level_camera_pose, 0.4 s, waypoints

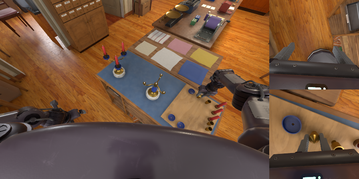R 553 741 350, 0 100 1, 95 0 -30, 29. L -377 618 144, -16 95 26, 86 1 51, 110. Base. Camera 1540, 0 88 48, 100 0 0
R638685338500600501595500470029 L406654286484595526586501551110 B500500500

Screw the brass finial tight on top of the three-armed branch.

R637674342500600500599500485019
